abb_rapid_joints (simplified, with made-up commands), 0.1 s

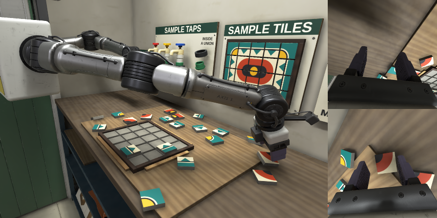R joints 77 78 -97 32 124 -57 -9, 420 -863 59, 45 -8 -89, -65 -71 -27, 60. L joints 99 -3 -102 85 100 -78 86, 461 -133 124, 0 0 -100, 0 -100 0, 60. Torso joints 245. Base. Camera -188 -984 352, 69 65 -32, 69 -72 2
T_ROB_R: MoveAbsJ [77.1,77.7,-96.7,32.1,124.4,-56.5,-9.3], v10, fine, tool0;
T_ROB_R: g_MoveTo 59.9;
T_ROB_L: MoveAbsJ [99.3,-3.0,-102.0,85.2,100.5,-78.5,86.1], v10, fine, tool0;
T_ROB_L: g_MoveTo 60.0;
Set_torso [244.6];
Set_base [0.0,0.0,0.0];

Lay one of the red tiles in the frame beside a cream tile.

T_ROB_R: MoveAbsJ [73.9,76.5,-95.8,29.9,127.4,-55.8,-11.4], v150, fine, tool0;
Set_base [-0.1,0.0,0.0];
